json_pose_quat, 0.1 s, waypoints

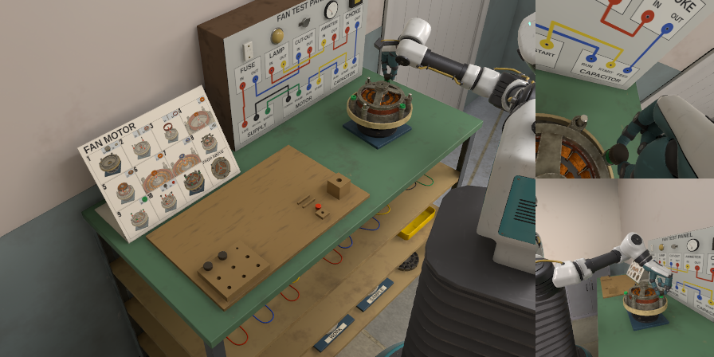R 459 -622 156, 2 0 -100, 64 -77 1, 3, tips 5 35 123, 17 62 125, 7 43 68, -10 40 60, -21 40 55. Base. Camera 94 905 1098, 36 -65 -67, -89 -44 -4
{"arm": {"position": [0.459, -0.622, 0.156], "rotation": [0.001, 0.940, 0.341, 0.008], "gripper": 0.003, "thumb": [0.005, 0.035, 0.123], "index": [0.017, 0.062, 0.125], "middle": [0.007, 0.043, 0.068], "ring": [-0.010, 0.040, 0.060], "little": [-0.021, 0.040, 0.055]}, "base": [0.000, 0.000, 0.000]}

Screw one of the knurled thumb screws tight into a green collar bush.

{"arm": {"position": [0.458, -0.621, 0.156], "rotation": [0.001, 0.993, 0.114, 0.003], "gripper": 0.000, "thumb": [0.023, 0.065, 0.109], "index": [0.021, 0.032, 0.110], "middle": [0.007, 0.043, 0.064], "ring": [-0.010, 0.041, 0.058], "little": [-0.021, 0.040, 0.053]}, "base": [0.000, 0.000, -0.001]}
